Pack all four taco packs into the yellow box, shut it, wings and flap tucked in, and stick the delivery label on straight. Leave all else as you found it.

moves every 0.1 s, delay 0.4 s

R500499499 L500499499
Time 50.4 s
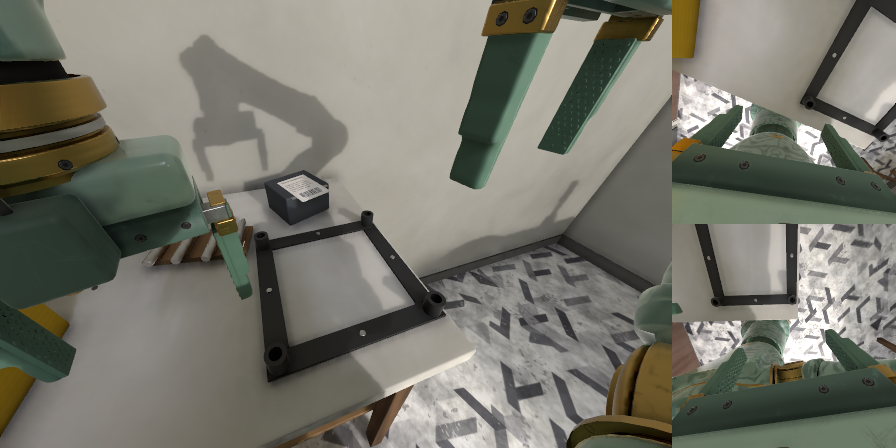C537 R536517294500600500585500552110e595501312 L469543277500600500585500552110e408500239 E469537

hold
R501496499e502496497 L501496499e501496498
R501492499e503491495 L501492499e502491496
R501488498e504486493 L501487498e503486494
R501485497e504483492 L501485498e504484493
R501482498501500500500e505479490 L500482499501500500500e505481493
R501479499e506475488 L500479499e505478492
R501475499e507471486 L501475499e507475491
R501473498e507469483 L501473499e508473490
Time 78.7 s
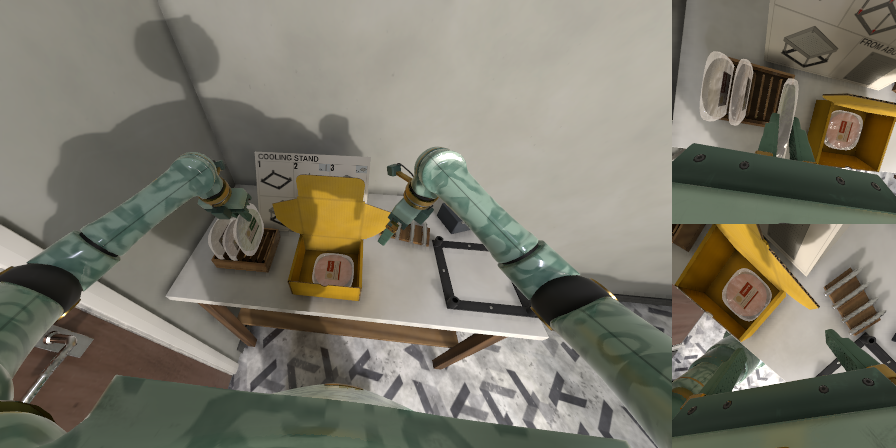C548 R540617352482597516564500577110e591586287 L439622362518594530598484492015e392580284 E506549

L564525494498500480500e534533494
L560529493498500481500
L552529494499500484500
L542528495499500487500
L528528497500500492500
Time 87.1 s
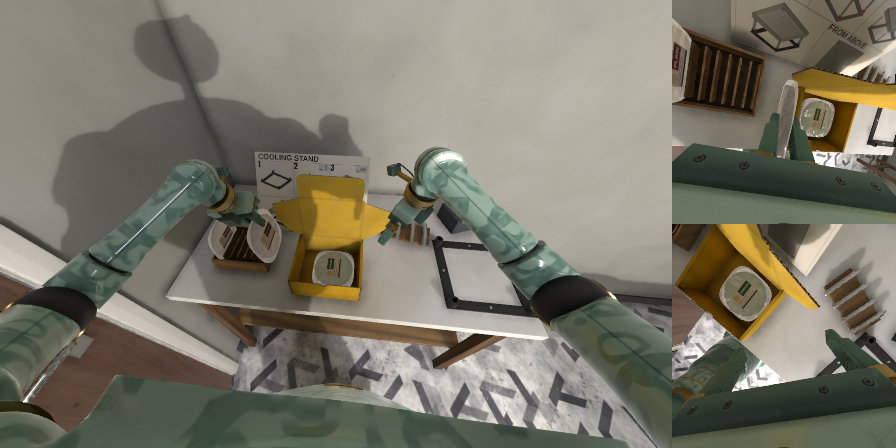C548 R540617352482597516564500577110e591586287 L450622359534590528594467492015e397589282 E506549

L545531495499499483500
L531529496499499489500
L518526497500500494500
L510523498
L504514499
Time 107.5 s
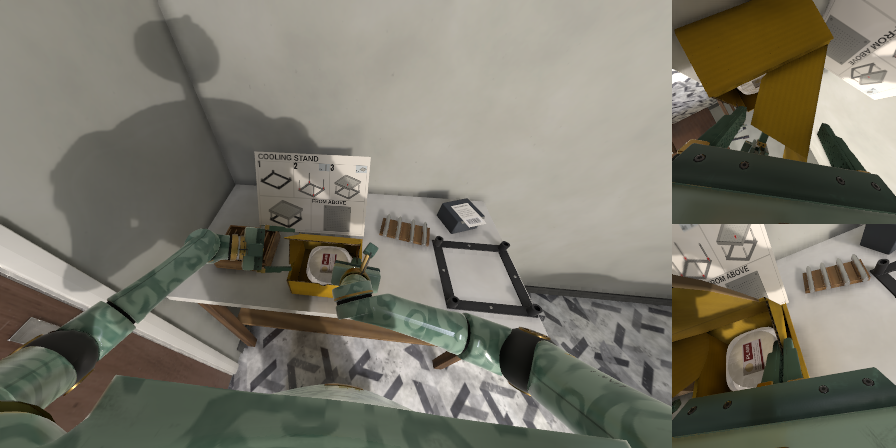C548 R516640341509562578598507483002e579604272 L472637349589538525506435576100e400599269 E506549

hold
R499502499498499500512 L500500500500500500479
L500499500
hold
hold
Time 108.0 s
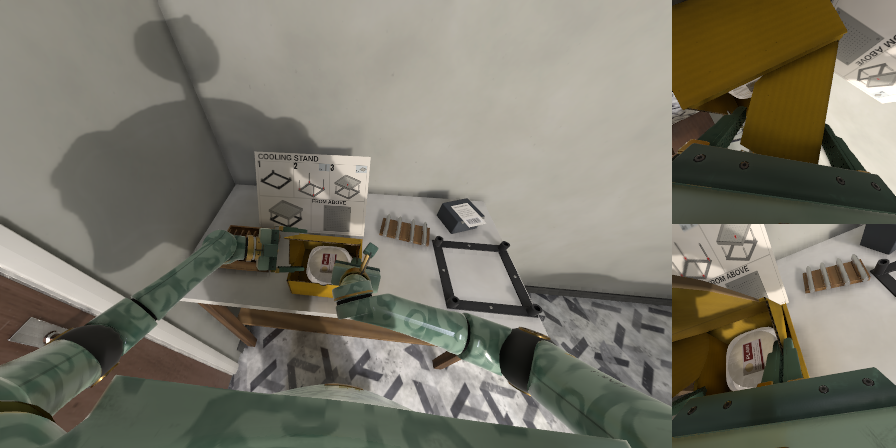C548 R516640341509562578598507483002e579604272 L477640350589538525507435575100e404601271 E506549

R500498498
R498489487e501502496 L500500499501501500494
R499480476e503505490
R513474473e514505485
R528471478499499500500e528500485
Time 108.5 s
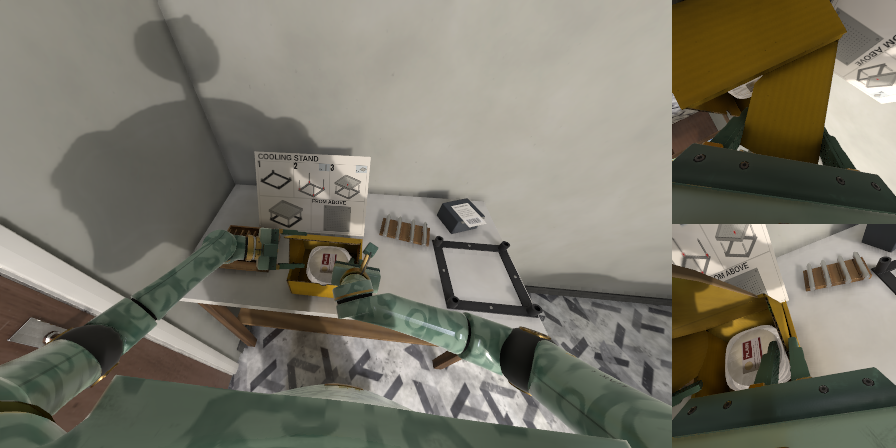C548 R516641340509563577598507484014e579604272 L477639350589538525506435576083e404601270 E506549

R535463494496493498500e538487498
R531455511492486497500e540472515 L500500499500500500500
R519448523488479495500e533461530
R504444528486474495500e520455539
R486446528486473496500e501457544
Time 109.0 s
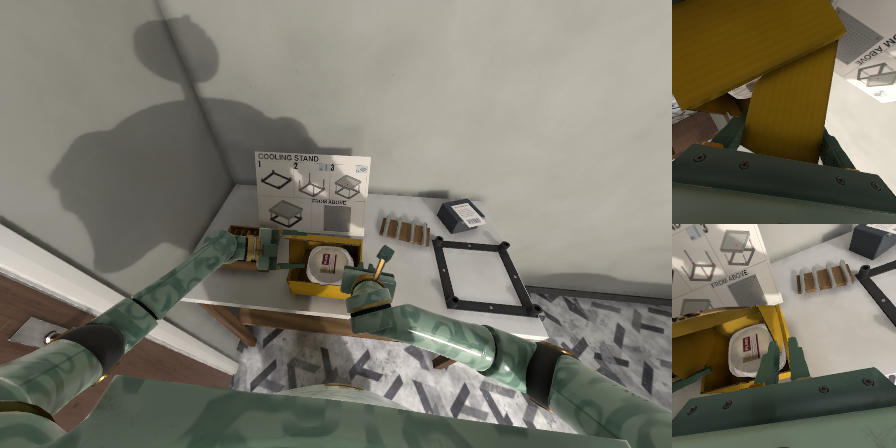C548 R522629330507564576599507486014e586605267 L477640350589537525507434575083e404601271 E506549

R470453525488477496500e482462545
R451471517492485498500
R439489507
R442505495499498500500
R454511486
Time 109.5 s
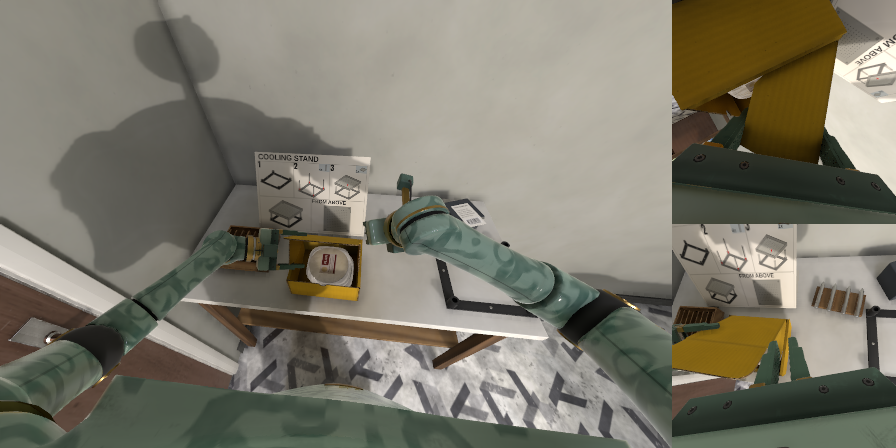C548 R523601343483580558596500528014e595583287 L477640350589537525506434575083e404601270 E506549

R474515480
R490517477
R497517478
R498518479
R498522480
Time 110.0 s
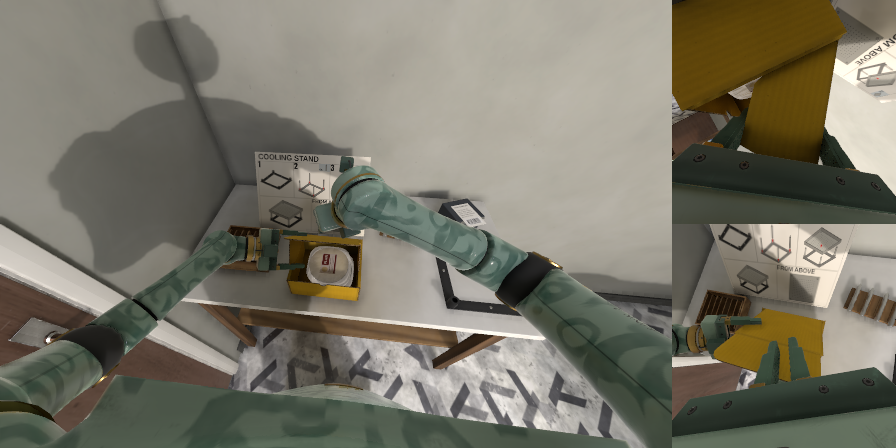C548 R499601341480582553594500534014e576582295 L477640350589537525506434575083e404601270 E506549

R498528482
R499532487
R500533492
R500532499 L500498500
R501531505
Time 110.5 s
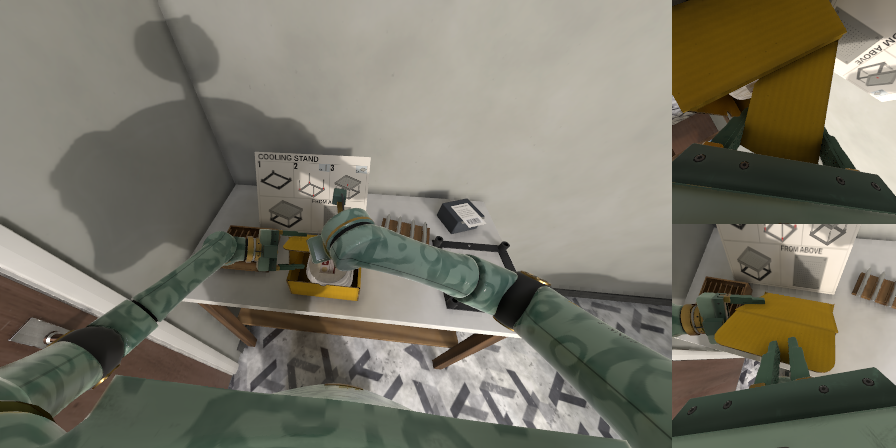C548 R497612331480582554594500534014e576589290 L477640350589537526506433574083e404602270 E506549

R502528510
R502524513e502499501
R502519515e501497504
R503515516
R502510512
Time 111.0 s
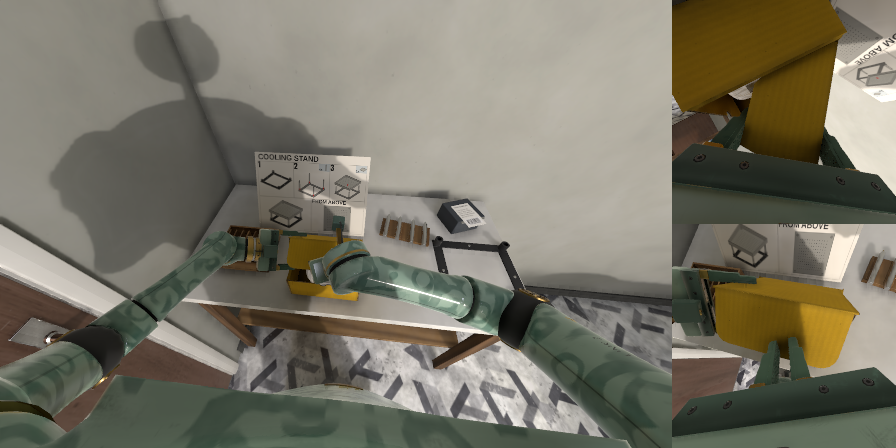C548 R497627330480582554594500534014e577594284 L477640350589537526506434575083e404602270 E506549

hold
R501499499
R501496495
R501497496
hold
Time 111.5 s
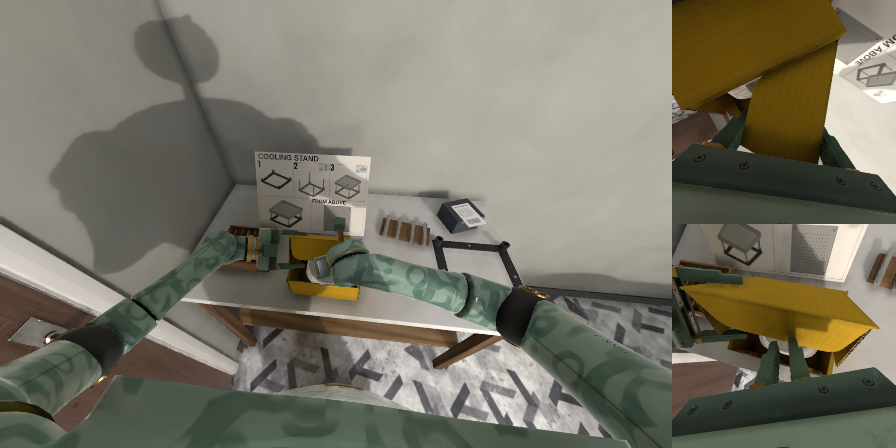C548 R497634337480582554594500534014e578593285 L477640350589537525506434575083e404601270 E506549

R501499501
hold
L500500499501500500517
hold
hold
hold
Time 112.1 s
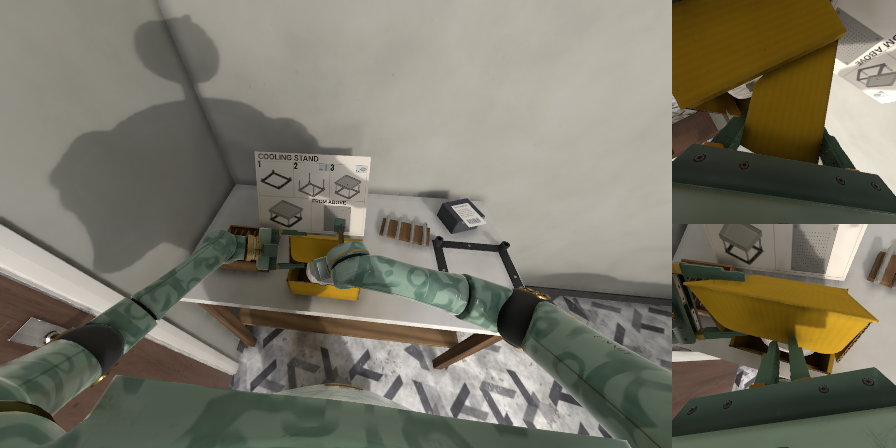C548 R497633335480582554594500534014e578594285 L477639350589538525506435576083e404601270 E506549

L500499500500502501500
L497497498501509507500
R501500500 L493495497501516514500
L489493496502520519500
R501501499 L488493495503523520500
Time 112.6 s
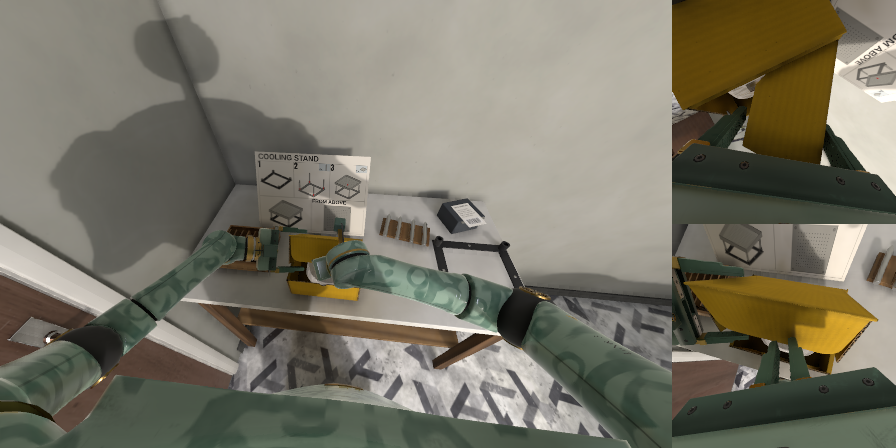C548 R497633335480582554594500534014e578594285 L477640350589538525506434575100e404601270 E506549

R500505497 L489494494506524521500
R500509495 L490496493509523521500
R500513493 L491499491512521520500
R499516492 L493503490514518517500
R499518492 L495508491516513513500
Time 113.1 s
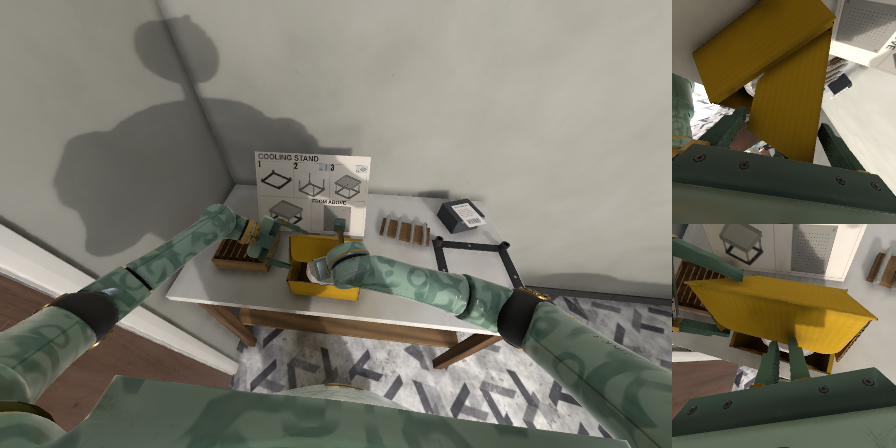C548 R497634335480582554594500534014e578594285 L473636348577563498551440561100e401590284 E506549

R499518493 L496512491516509510500
R499517494 L498514491516505506500
R499514495e499502497 L499515492515503502500
R499511496 L499516493514502500500
R500507495 L500515494512501499500
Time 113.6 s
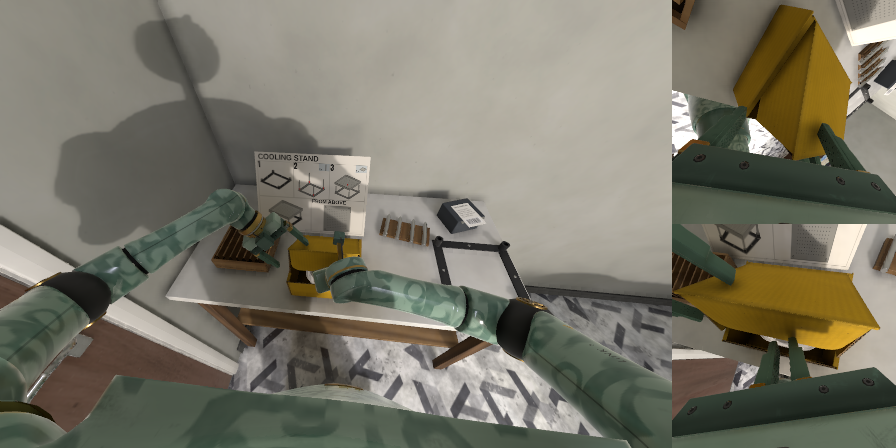C548 R497642331480582554594500534014e578598281 L469639344555583499580448530100e398587285 E506549

R499505491 L500514495510500499500
R501502487 L500513496508500500500
R510492485 L500513495
R523482487502499499500 L500515493
R537478492506495493500e534491497 L500517493500500500500
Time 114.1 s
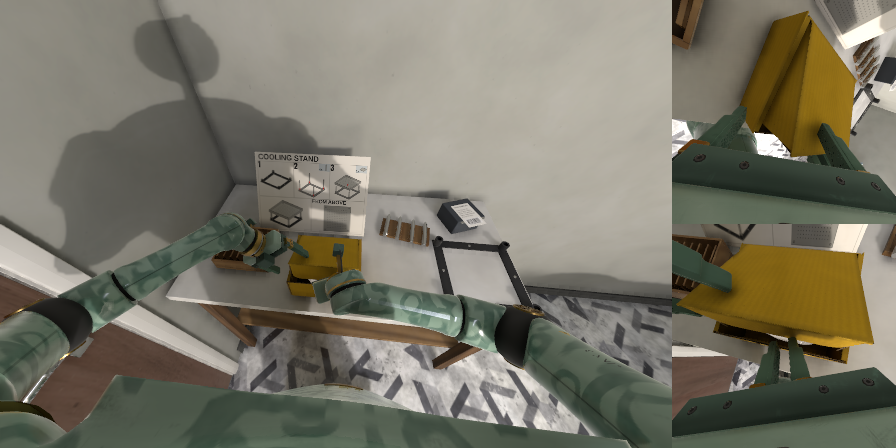C548 R497648328480582554594500534014e578599279 L469646341554582517581443515100e395591276 E506549

R545480498511490486500e539485499 L500519492
R546487504515485482500e537481500 L499518494
R544493508517483479500e534480499 L499518495
R542495510518483478500 L500517496
R541495511518483478500 L500516497
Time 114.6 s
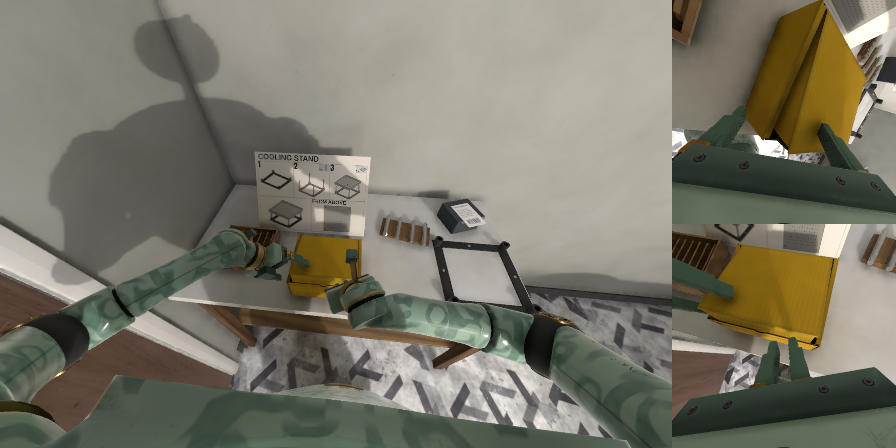C548 R508642323482580558592492538014e586599276 L469653339554582520581443513100e395593272 E506549

R543496512518483478500 L500510499
R546497512518483479500e533473493 L500503499
R553499514517484480500e536469490 L500495499
R560501516516485482500e536468485 L500486500
R563503517513487485500e533470481 L501468502
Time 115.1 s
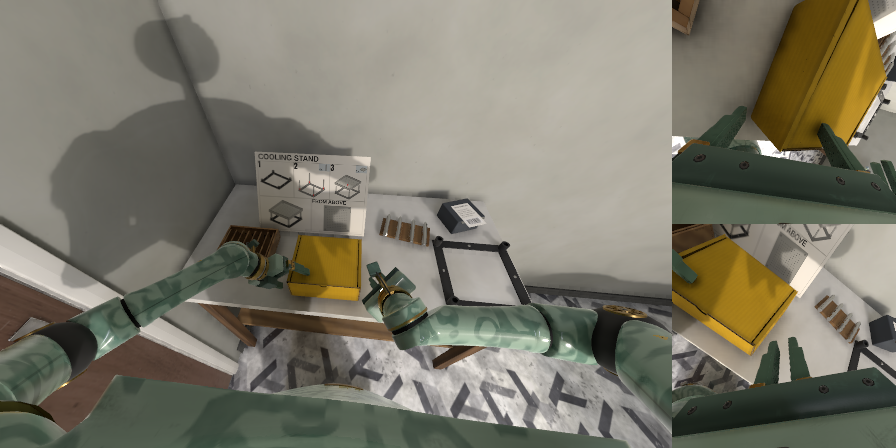C548 R530638328489563577566447553014e604589275 L469661337554581520581443513100e397596270 E506549

R564505517511489487500e527473481 L504452502
R563506516510491488500e521479481 L512446504
R563506516510491489500e516484483 L522449507
R563506517510491489500e512489486 L531465508
R563507517510490489500e508493490 L533482506
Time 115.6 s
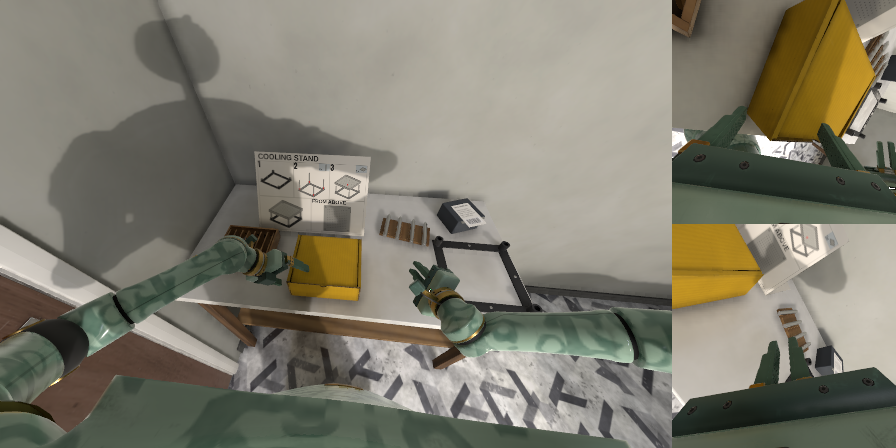C548 R559638336484544588530417547014e622573269 L469653337554582520581443513100e395595270 E506549

R560507515509491489500e503498495 L522493503
R556505514508491489500e500501499 L508497501
R542503511507493491500e497503504
R529503507505495494500
R514501504
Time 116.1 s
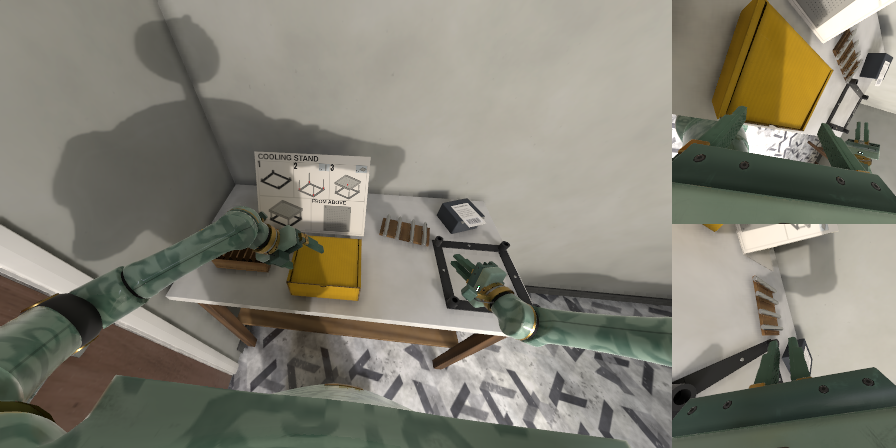C548 R595643346476530592503405532014e630566261 L482634340554582520581443513100e399591280 E506549

R505500501
hold
hold
hold
hold
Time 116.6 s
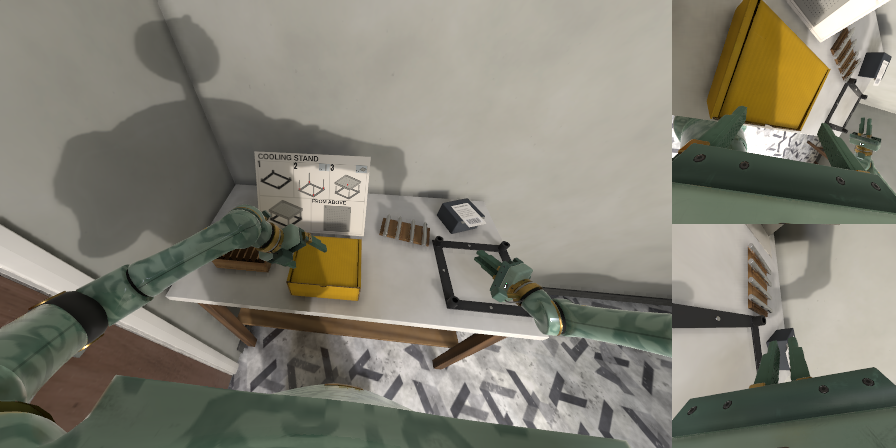C548 R609644350471526592492403525014e629567263 L482634340554582520581443513100e399591280 E506549

B501499500
B505496500
B510491500
B516486500
L502500501 B521482500
B524479500
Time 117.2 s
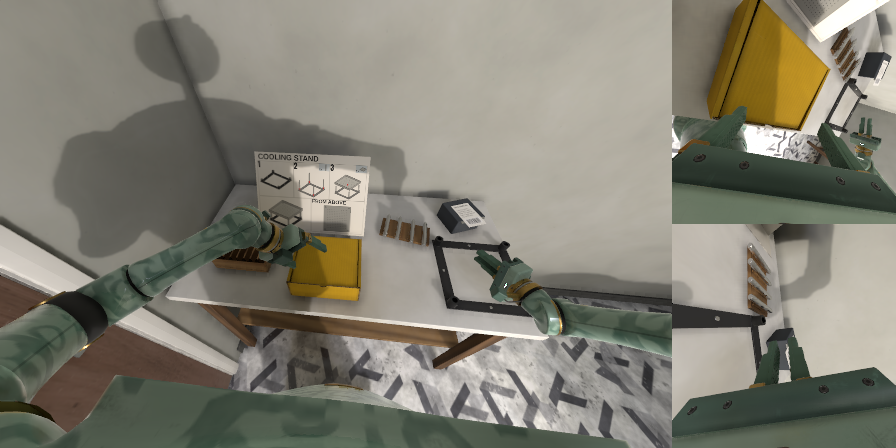C548 R609644350472526592492403525014e630567263 L483634340554582520581443513100e400591281 E506549

B527477500
B529476500
B529475499
B528476499
B526478500
